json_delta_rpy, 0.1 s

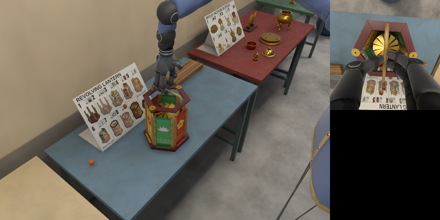R 778 -252 312, -1 0 -100, 26 97 0, 5, tips 0 -14 176, 15 13 178, -15 13 178. Base. Camera 358 707 1078, 31 -69 -65, -91 -40 0

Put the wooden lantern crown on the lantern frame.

{"arm": {"position": {"x": -0.2, "y": -0.4, "z": -0.7}, "grip": 0.00}}
